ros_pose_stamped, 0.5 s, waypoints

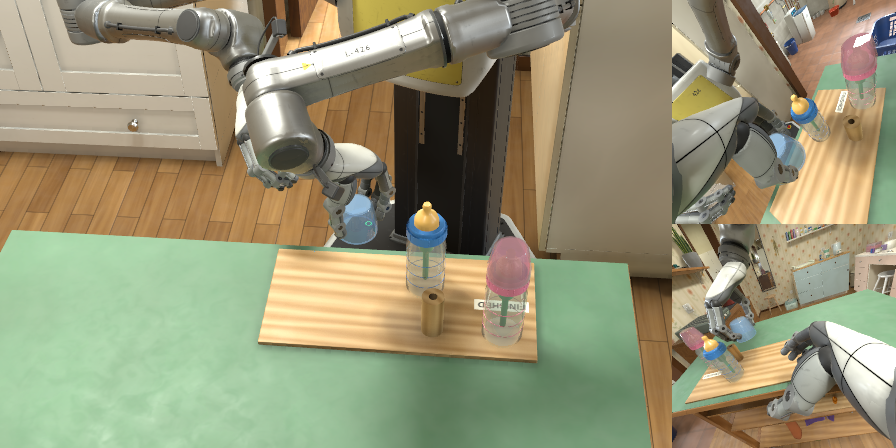R 498 -5 134, -2 78 -62, 100 2 0, 77, tips 11 4 134, 25 98 136, 7 98 136, -12 98 131. L 607 150 161, 1 0 -100, 94 -34 1, 48, tips 13 -18 134, 25 -81 135, 6 -84 135, -12 -77 131. Camera 1473 617 1106, -62 -36 -70, -47 88 -4
right_pose: {position: {x: 0.4980, y: -0.0055, z: 0.1339}, orientation: {x: -0.628, y: -0.646, z: -0.305, w: 0.309}}
right_gripper: {position: 0.0775}
right_thumb: {thumb_x: 0.0110, thumb_y: 0.0042, thumb_z: 0.1337}
right_index: {index_x: 0.0248, index_y: 0.0980, index_z: 0.1355}
right_middle: {middle_x: 0.0065, middle_y: 0.0978, middle_z: 0.1355}
right_ring: {ring_x: -0.0115, ring_y: 0.0981, ring_z: 0.1312}
left_pose: {position: {x: 0.6068, y: 0.1498, z: 0.1614}, orientation: {x: 0.817, y: 0.576, z: 0.005, w: 0.003}}
left_gripper: {position: 0.0483}
left_thumb: {thumb_x: 0.0133, thumb_y: -0.0182, thumb_z: 0.1341}
left_index: {index_x: 0.0255, index_y: -0.0810, index_z: 0.1353}
left_middle: {middle_x: 0.0061, middle_y: -0.0845, middle_z: 0.1353}
left_ring: {ring_x: -0.0119, ring_y: -0.0768, ring_z: 0.1309}

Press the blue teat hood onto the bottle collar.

right_pose: {position: {x: 0.4980, y: -0.0054, z: 0.1340}, orientation: {x: -0.629, y: -0.645, z: -0.305, w: 0.309}}
right_gripper: {position: 0.0776}
right_thumb: {thumb_x: 0.0109, thumb_y: 0.0034, thumb_z: 0.1338}
right_index: {index_x: 0.0249, index_y: 0.0985, index_z: 0.1355}
right_middle: {middle_x: 0.0065, middle_y: 0.0985, middle_z: 0.1355}
right_ring: {ring_x: -0.0115, ring_y: 0.0983, ring_z: 0.1312}
left_pose: {position: {x: 0.5595, y: 0.2290, z: 0.2203}, orientation: {x: 0.819, y: 0.573, z: 0.000, w: 0.001}}
left_gripper: {position: 0.0334}
left_thumb: {thumb_x: 0.0163, thumb_y: -0.0612, thumb_z: 0.1201}
left_index: {index_x: 0.0232, index_y: -0.0551, index_z: 0.1283}
left_middle: {middle_x: 0.0061, middle_y: -0.0693, middle_z: 0.1313}
left_ring: {ring_x: -0.0115, ring_y: -0.0723, ring_z: 0.1295}
